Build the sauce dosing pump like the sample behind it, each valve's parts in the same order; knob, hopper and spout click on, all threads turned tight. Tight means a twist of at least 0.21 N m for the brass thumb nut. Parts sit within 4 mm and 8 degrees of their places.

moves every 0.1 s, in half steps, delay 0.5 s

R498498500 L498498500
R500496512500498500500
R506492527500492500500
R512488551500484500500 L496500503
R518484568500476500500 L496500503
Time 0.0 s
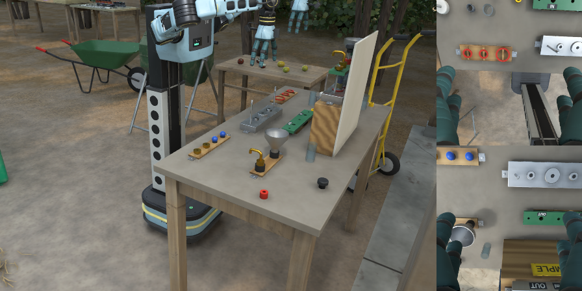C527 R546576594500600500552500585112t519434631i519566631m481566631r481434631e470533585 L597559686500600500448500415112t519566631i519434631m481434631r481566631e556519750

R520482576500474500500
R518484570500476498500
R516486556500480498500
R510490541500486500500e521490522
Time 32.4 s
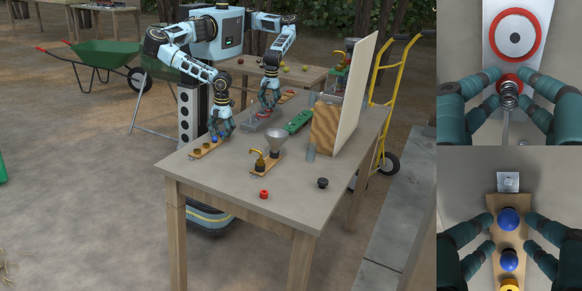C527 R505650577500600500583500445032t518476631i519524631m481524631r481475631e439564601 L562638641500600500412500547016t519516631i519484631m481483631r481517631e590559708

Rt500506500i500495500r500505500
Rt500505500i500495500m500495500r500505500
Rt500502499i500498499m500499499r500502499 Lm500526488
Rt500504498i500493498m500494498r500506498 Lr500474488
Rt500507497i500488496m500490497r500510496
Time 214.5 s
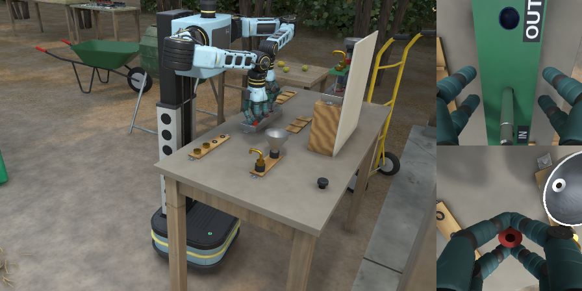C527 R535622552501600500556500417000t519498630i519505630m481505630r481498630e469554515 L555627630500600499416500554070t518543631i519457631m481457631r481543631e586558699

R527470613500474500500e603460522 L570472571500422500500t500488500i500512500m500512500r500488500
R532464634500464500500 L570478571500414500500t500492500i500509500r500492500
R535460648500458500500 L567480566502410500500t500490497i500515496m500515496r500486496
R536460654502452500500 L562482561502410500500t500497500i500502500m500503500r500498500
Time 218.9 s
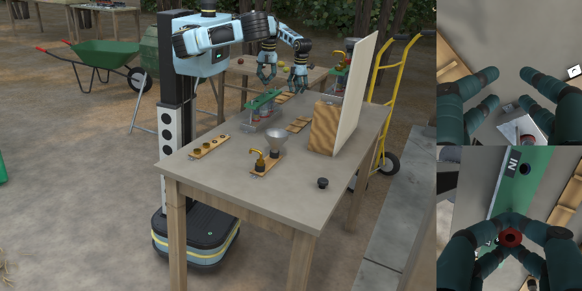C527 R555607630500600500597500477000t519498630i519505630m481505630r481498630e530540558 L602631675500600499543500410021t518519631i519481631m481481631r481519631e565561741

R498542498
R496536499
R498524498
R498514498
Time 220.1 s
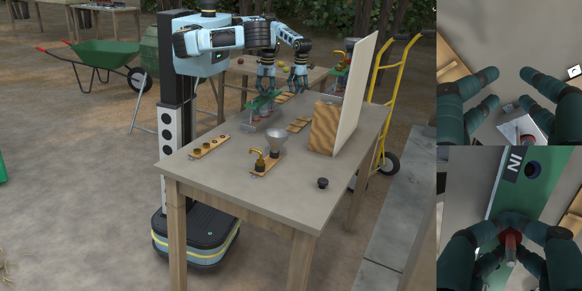C527 R555622630500600500597500477000t519498630i519505630m481505630r481498630e532547559 L602631675500600499543500410021t518519631i519481631m481481631r481519631e565561741

Rt500488501i500512502m500512502r500486502
Rt500495500i500507501m500506501r500492501
Ri500503500r500497500
hold
Ri500499500
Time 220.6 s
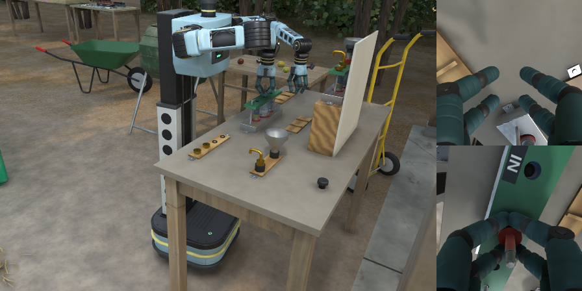C527 R555622630500600500597500477000t519492631i519508630m481508630r481494630e533547560 L602631675500600499543500410021t518519631i519481631m481481631r481519631e565561741

hold
R496488499 L495498487502498500500
R496472499e496484499 L491498465502494500500
R495446495500496500500t500497500i500504500m500503500r500496500e491472494 L486498433502490500500
R494418489500492500500e483460485 L481498400500484500500
R484412460500482500500m500503500r500497500 L476498372500476500500e571494408
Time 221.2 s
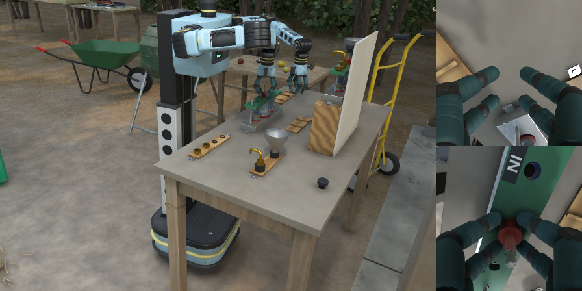C527 R555622630500600500597500477015t519484631i519516631m481516631r481484631e533547560 L602631675500600499543500410021t518519631i519481631m481481631r481519631e565561741

R469428419500470500500 L469498351500468500500e572496385
R453468381500460502500 L465498340500460500500e567496370
R445510360500452502500 L456498336500456498500e557500360
R441544355498446502500 L446498336498454498500e543502354
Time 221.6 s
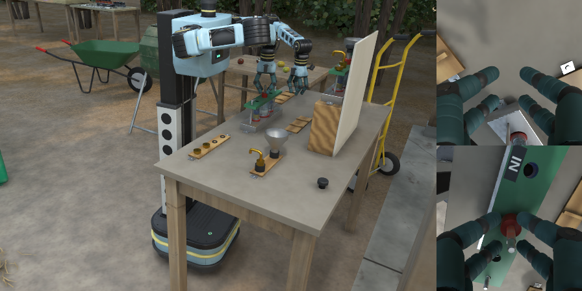C527 R555616630500600500598500478017t519483631i519517631m481517631r481483631e532545559 L601631668500600501547501412021t518519631i519481631m481481631r481519631e569561737

R439560355498442500500 L435498342498452498500
R440566357498440500500 L424498348498452498500
R440568357498440500500 L415498354498452500500
R441568361498444500500e357544430 L408498362498456500500
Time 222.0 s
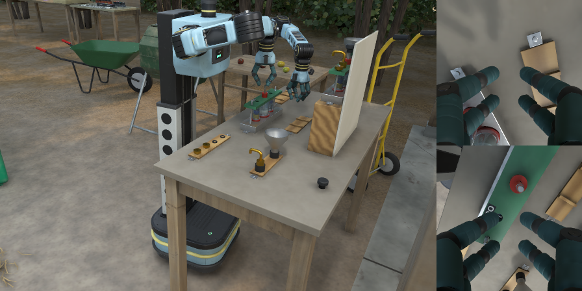C527 R550605616501600501600499496022t519481631i519519631m481519631r481481631e524539547 L596631642500600501564501423021t518519631i519481631m481481631r481519631e581560718

R442566367496450501500 L404500371498460500500
R449558382496458501500 L411500386498468498500
R457548401496468503500 L423500406498476498500
R466538423498478502500 L442498428498482498500
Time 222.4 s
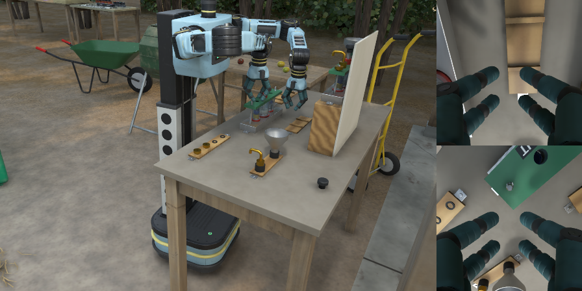C527 R540615590501600501595499530022t519481631i519519631m481519631r481481631e505547526 L585631614500600501583501444021t518519631i519481631m481481631r481519631e587561692

R476528444498486502500 L459498449498488500500
R484520462498490500500 L473498467498492500500
R492510479 L482500481
R494506491
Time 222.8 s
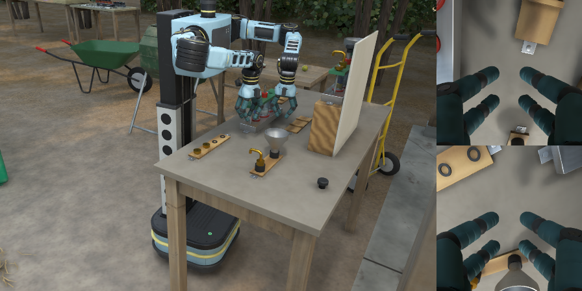C527 R531626567501600501582499557022t519481631i519519631m481519631r481481631e480554515 L569631592500600501594500465021t518519631i519481631m481481631r481519631e583563668

hold
L500498502
R498498502
hold
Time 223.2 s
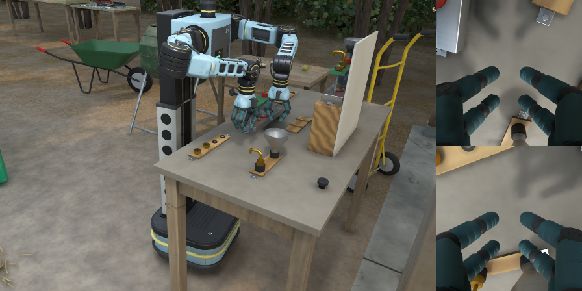C527 R527631557500600501577499564022t519481631i519519631m481519631r481481631e467559514 L562631582500600501596500472021t518519631i519481631m481481631r481519631e577564656

hold
hold
hold
R501498506 L499500506
hold
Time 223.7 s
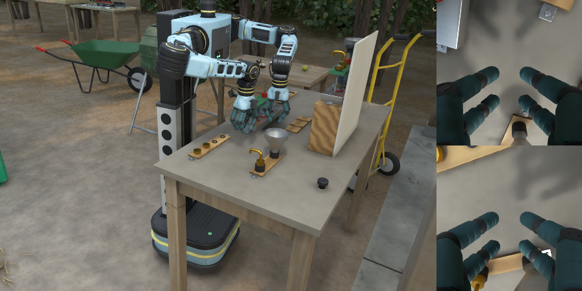C527 R527632556500600501576500564022t519481631i519519631m481519631r481481631e465559514 L561631581500600501596500472021t518519631i519481631m481481631r481519631e577564655

hold
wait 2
B498498497
B490493489
B478484476
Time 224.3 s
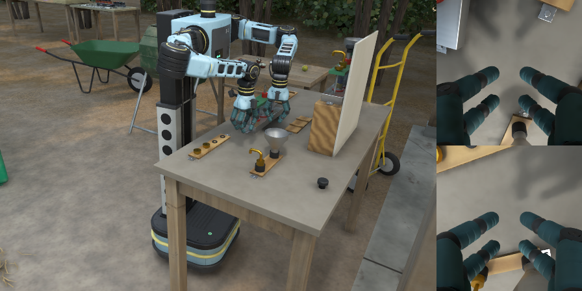C527 R527631556500600500577500564022t519481631i519519631m481519631r481481631e466559514 L561631582500600501596500472021t518519631i519481631m481481631r481519631e577564656

B467476463
B458470452
B452467446
B450466444
B452467447
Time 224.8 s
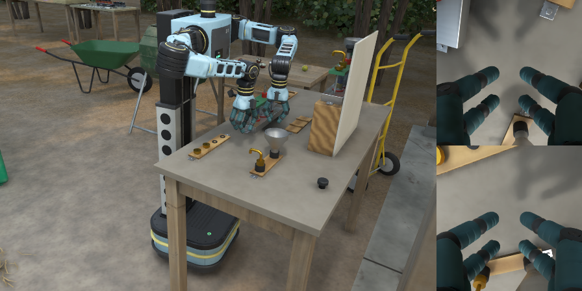C527 R525632556499600500577500563022t519481631i519519631m481519631r481481631e462559514 L560632581500600501596501471021t518519631i519481631m481481631r481519631e575564654

B457470453
L507500505 B466476462
B477484473
B489492487
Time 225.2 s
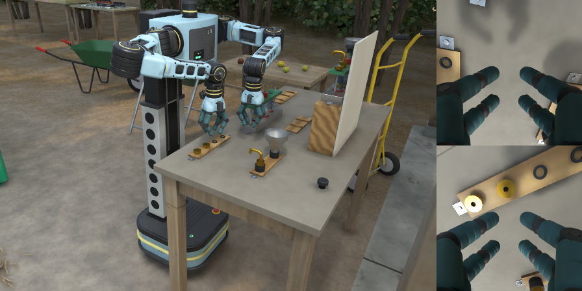C527 R492631547500600501585500553022t519481631i519519631m481519631r481481631e425559514 L529631567500600501591500459021t518519631i519481631m481481631r481519631e556564638

hold
hold
hold
hold
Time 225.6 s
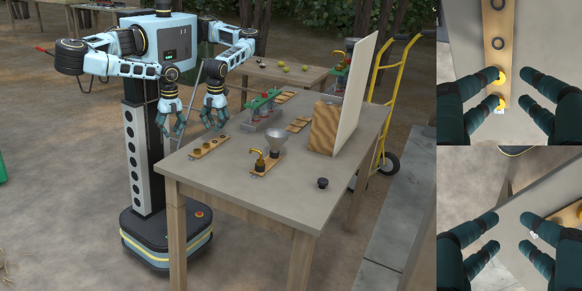C527 R455631542500600501591499540022t519481631i519519631m481519631r481481631e386559519 L496631557501600501584500446021t518519631i519481631m481481631r481519631e532564624

hold
hold
hold
hold
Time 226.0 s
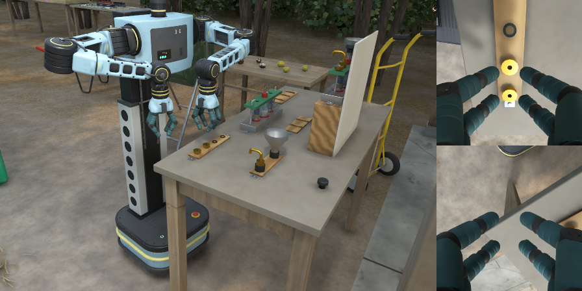C527 R451631542500600500592500538022t519481631i519519631m481519631r481481631e380559520 L492631556500600501583500444021t518519631i519481631m481481631r481519631e529564622

L502502502500472500500
L500502500500444500500
L500502500500422500500
L502502500498416500500
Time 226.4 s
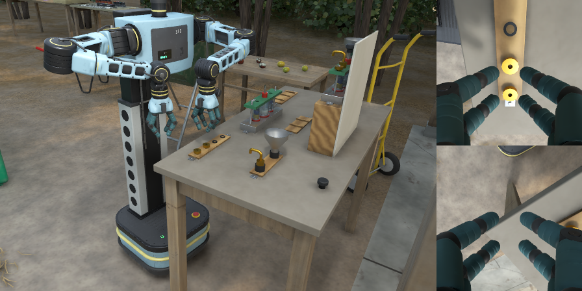C527 R450631542500600501592500538022t519481631i519519631m481519631r481481631e379559520 L491631556501600501583500444021t518519631i519481631m481481631r481519631e528564621

L502504502498416500500
L503506504498418500500
L501506504500422500500
L499508504500432500500
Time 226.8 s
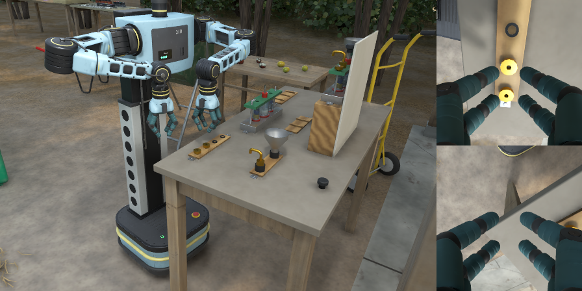C527 R451631542500600501592500538022t519481631i519519631m481519631r481481631e380559520 L491632556500600501590500457021t518519631i519481631m481481631r481519631e528564621

L498508502500454500500
hold
L500504502
hold
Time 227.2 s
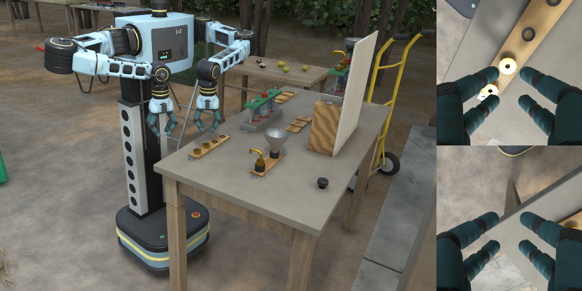C527 R451631542500600500592500538022t519481631i519519631m481519631r481481631e380559520 L492632555500600500600500506021t518519631i519481631m481481631r481519631e528565622

hold
hold
L499518504
L499540504
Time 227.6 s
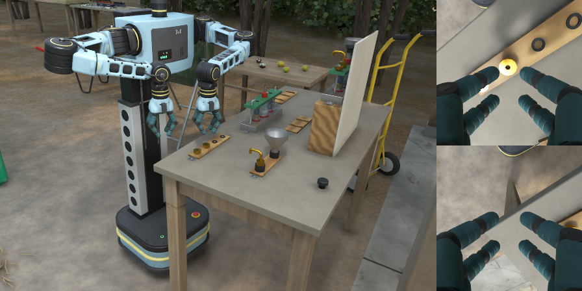C527 R451631542500600501592500538022t519481631i519519631m481519631r481481631e380559520 L492634555500600500593500537021t518519631i519481631m481481631r481519631e528566622

L497562505
L496568503t500494500i500505500m500505500r500496500
L498560502
L498546502t500494500m500505500r500496500
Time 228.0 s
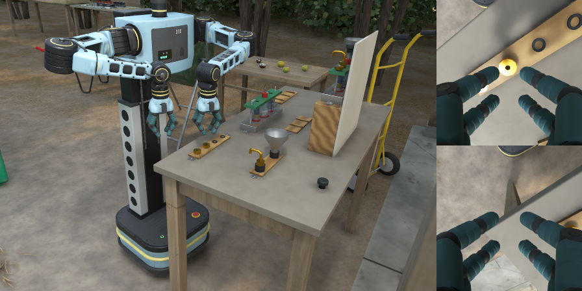C527 R451631542500600500592500538022t519481631i519519631m481519631r481481631e380559520 L492634555500600500593500537021t518519631i519481631m481481631r481519631e528566622

L499528504t500494500i500505500m500505500r500496500
L499516504t500494500i500505500m500505500r500496500
Lt500494499i500505500m500505500r500496500
Lt500494499i500505500m500502500r500496500
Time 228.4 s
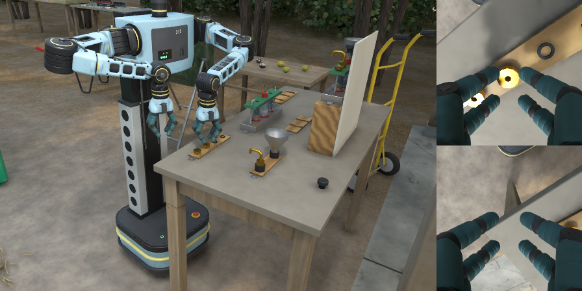C527 R451631542500600500592500538022t519481631i519519631m481519631r481481631e380559520 L491645555500600500593500537017t518516631i519483631m481483631r481518631e527571621

Lt500499500i500505500m500499500r500501500
Li500505500r500501500
Lt500497499i500504499m500505499r500496499
Lt500493497i500508496m500510496r500490497
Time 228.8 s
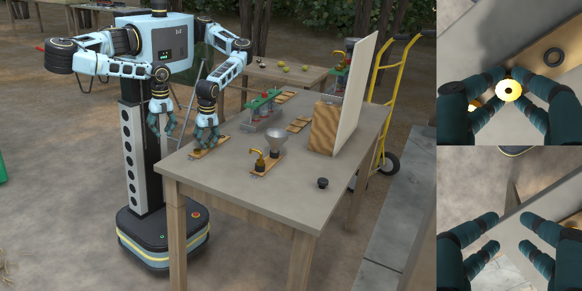C527 R451631542500600500592500538022t519481631i519519631m481519631r481481631e380559520 L491650555500600500593500537004t518509631i519489631m481488631r481513631e526574621

Lt500490495i500512493m500514494r500486494
Li500513493m500513494r500487494
Lt500493497i500510495m500509496r500491496
L500494502t500496499i500507497m500507498r500494498
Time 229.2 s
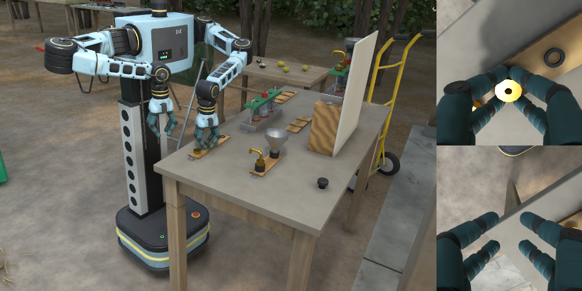C527 R451631542500600500592500538022t519481631i519519631m481519631r481481631e380559520 L491650555500600500593500537000t518507632i519492632m481488631r481513631e526574621

L500478502
R503498504500496500500 L505462505m500507497
R519498504500478500500 L533454514500496500500
R540500504500458500500 L568458525500492500500
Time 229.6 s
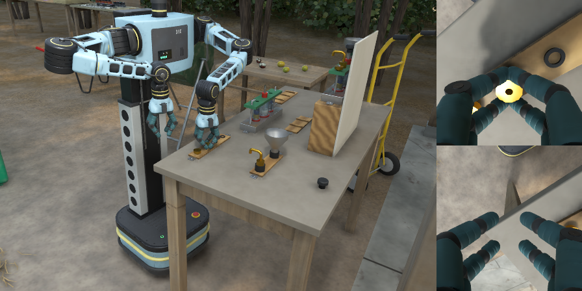C527 R451631542500600501592500538022t519481631i519519631m481519631r481481631e380559520 L491650555500600500593500537000t519504630i519495630m481493630r481507629e526574621

R556500505498434500500 L610462537500484500500t499495498i500508497m500508497r500492497
R562500504498420500500 L636464545500478500500t499494497i500509496m500509496r500491496
R560500504498412500500 L652464552500472500500t499493497i500511495m500510495r500489495
R554500505500410500500e563486491 L654464554500470500500m500511495
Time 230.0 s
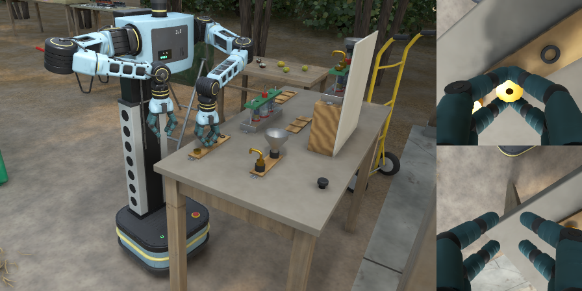C527 R451631542500600501592500540022t519481631i519519631m481519631r481481631e380559520 L492646556500600500593500537000t520504630i519494630m481493630r481508630e526573621

R550498504500408500500 L654466554502466500500
R550498504500408498500 L654464554502464498500
R552500504500408498500 L651464561502462498500r500489495
R554500503500408498500 L646464572500460498500
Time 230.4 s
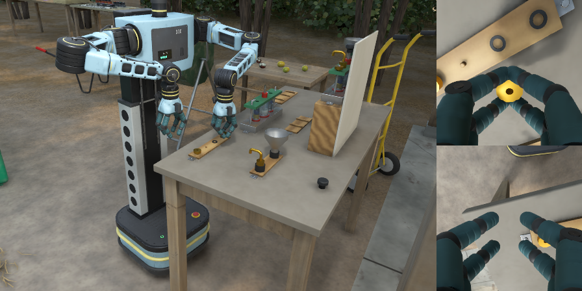C527 R460632542499600500569500572022t519481631i519519631m481519631r481481631e390558517 L511640561500600500588501547000t520503630i519494630m481493630r481508630e536568630

R558500502500410500500 L631462591500460500500
R558500504500416500500e562496505 L611460612500458500500
R550504504500436498500 L583460634502458500500
R535508503500458498500 L557460649502460500500e507480633
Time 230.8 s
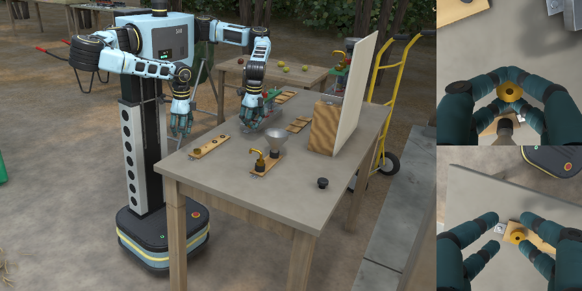C527 R470632543499600500520500598022t519481631i519519631m481519631r481481631e400556516 L539634571500600500577500564000t520503630i519495630m481494630r481508630e545565644

R517508503500480498500 L535462660502462500500e495478642
R504508501 L519464663502462500500
L512466665502464500500
R498502500 L511466663502466500500
